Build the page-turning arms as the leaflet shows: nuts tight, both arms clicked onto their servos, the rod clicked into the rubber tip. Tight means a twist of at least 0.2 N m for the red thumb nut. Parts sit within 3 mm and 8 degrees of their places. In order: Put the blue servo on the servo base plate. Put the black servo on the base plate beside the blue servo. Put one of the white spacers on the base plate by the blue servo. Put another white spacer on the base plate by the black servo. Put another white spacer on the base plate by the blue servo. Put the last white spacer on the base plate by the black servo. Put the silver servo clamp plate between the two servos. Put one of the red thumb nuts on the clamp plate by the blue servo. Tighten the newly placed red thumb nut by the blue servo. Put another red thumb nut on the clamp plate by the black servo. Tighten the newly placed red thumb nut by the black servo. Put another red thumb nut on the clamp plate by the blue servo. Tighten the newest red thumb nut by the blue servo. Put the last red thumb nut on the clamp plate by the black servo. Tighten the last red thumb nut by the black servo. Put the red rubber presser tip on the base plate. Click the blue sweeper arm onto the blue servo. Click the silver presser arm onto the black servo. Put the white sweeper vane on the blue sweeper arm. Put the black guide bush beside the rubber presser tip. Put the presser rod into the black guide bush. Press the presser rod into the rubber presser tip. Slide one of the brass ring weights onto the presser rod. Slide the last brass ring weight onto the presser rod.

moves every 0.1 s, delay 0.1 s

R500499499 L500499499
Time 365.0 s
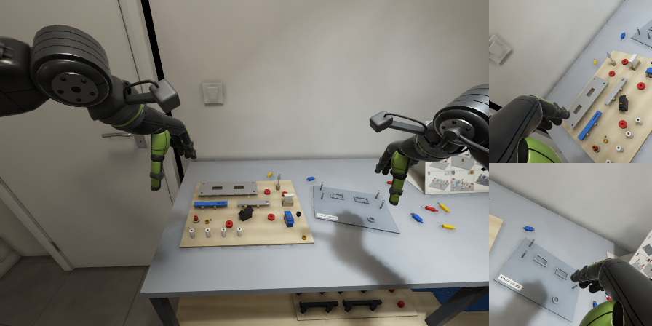C531 R581564341500600501533500595096t515488623i521606624m504606625r487607622l472604602e614553264 L462549335499600501468500405096t515512623i521394624m504394625r487393622l472396602e386511277 E519532

R500496499 L500496499
R500489499e500491500 L500489499e500490500
R500481498e500482500 L501481498e500481500
R501476498e500477500 L501476498e500477500
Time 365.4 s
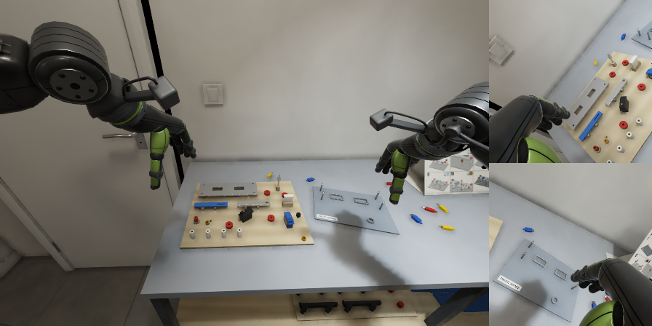C531 R581564341500600500533500595096t515488623i521606624m504606625r487607622l472604602e614554264 L462549335500600501468500405096t515512623i521394624m504394625r487393622l472396602e386512277 E519532

R501477499e500478500 L500477498e500478500
R501480499e500480499 L500480499e500479501
R500487499e501487499 L500487499e500486501
hold
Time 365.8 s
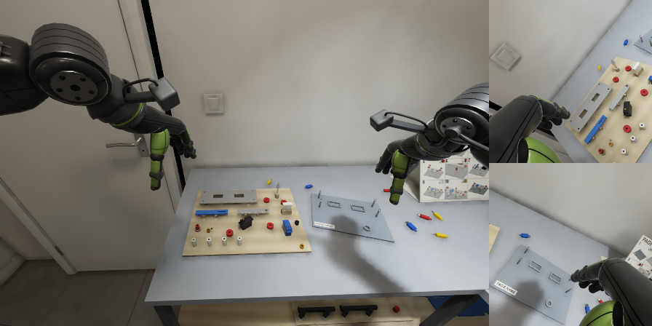C531 R581564341500600501533500595096t515488623i521606624m504606625r487607622l472604602e614554264 L462549335499600501468500405096t515512623i521394624m504394625r487393622l472396602e386512277 E519532

hold
hold
hold
hold
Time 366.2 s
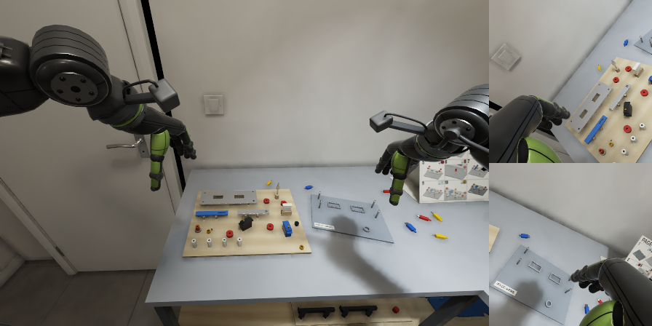C531 R581564341500600500533500595096t515488623i521606624m504606625r487607622l472604602e614553264 L462549335499600500468500405096t515512623i521394624m504394625r487393622l472396602e386511277 E519532

R499499499
R495499499501500503500
R487498500502499508500e502499498
R478497500503499513500e503496498
R468495499503499519500e503495497
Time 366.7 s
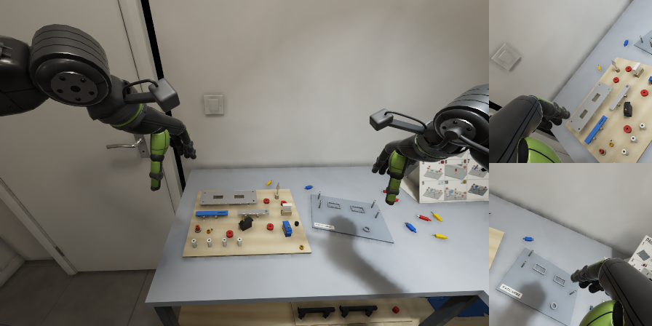C531 R578564341494600502532500595096t515488623i521606624m504606625r487607622l472604602e614553264 L462549335499600500468500405096t515512623i521394624m504394625r487393622l472396602e386511277 E519532

R459492497503499525500e504494495 Le500499501
R452489494501500531500e505493494 Le500501501
R448484490498501537500e504494494
R446476486494503541500e505492492
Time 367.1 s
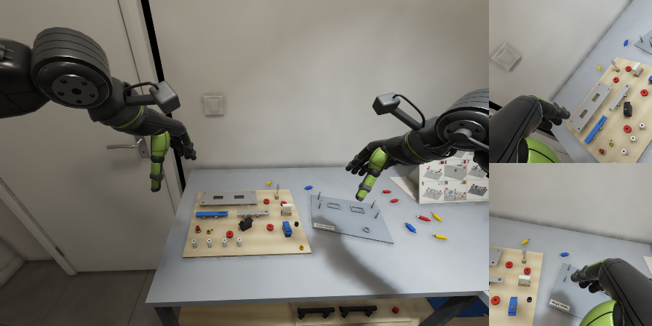C531 R559562341460591505530508595096t515488623i521606624m504606625r487607622l472604602e615551262 L462550335499600500468500405096t515512623i521394624m504394625r487393622l472396602e386511277 E519532

R447470482490504545500e505492492
R452464481486506547500e505493492
R460457482482507548500e506492490
R470457484478508547500e505494491
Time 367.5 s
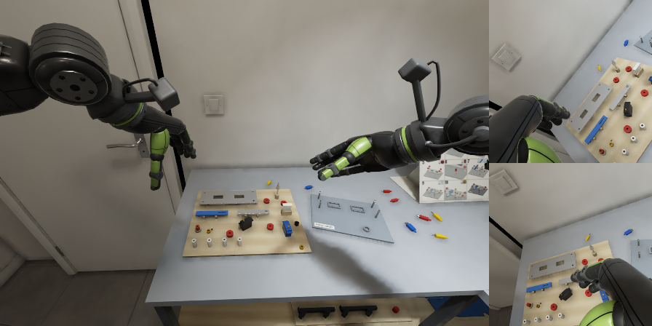C531 R534547334412548499520538590096t515488623i521606624m504606625r487607622l472604602e618547259 L462549335500600501468500405096t515512623i521394624m504394625r487393622l472396602e386511277 E519532

R479457488475508544500e505494491
R488459492475508541500e504493492
R496464496476507537500e504495492
R501470499478506532500e503497494
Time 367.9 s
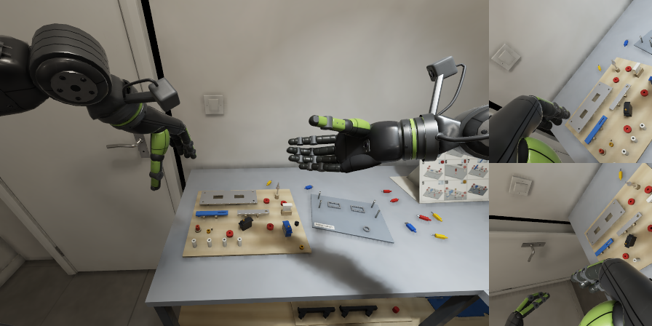C531 R524527329401484505492572569096t515488623i521606624m504606625r487607622l472604602e620543255 L462549335499600500468500405096t515512623i521394624m504394625r487393622l472396602e386511277 E519532

R504478501481505526500e503497494
R504484501486504519500
R503490501491502512500
R502495500496501506500
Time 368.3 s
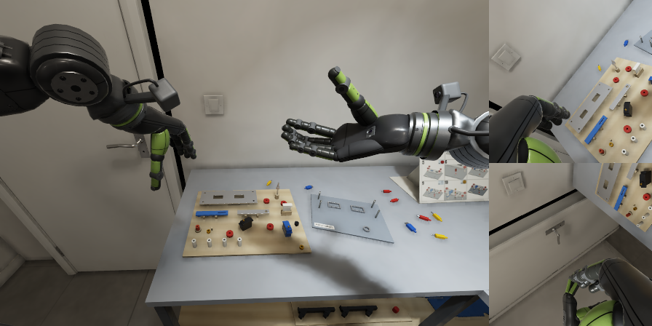C531 R525515330416451522465581548096t515488623i521606624m504606625r487607622l472604602e621541252 L462549335499600500468500405096t515512623i521394624m504394625r487393622l472396602e386511278 E519532

hold
hold
hold
hold
R500498497
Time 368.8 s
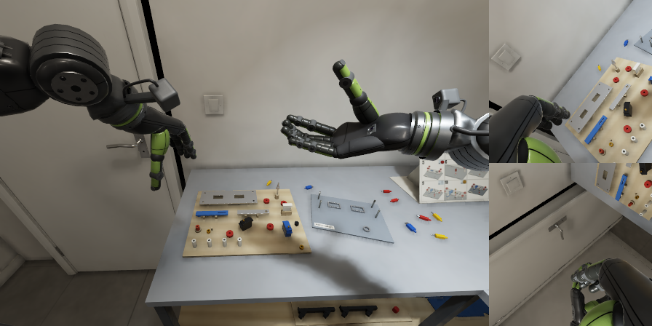C531 R526514331419447525461580545096t515488623i521606624m504606625r487607622l472604602e621542252 L462549335499600500468500405096t515512623i521394624m504394625r487393622l472396602e386511277 E519532

hold
R501498497
hold
hold
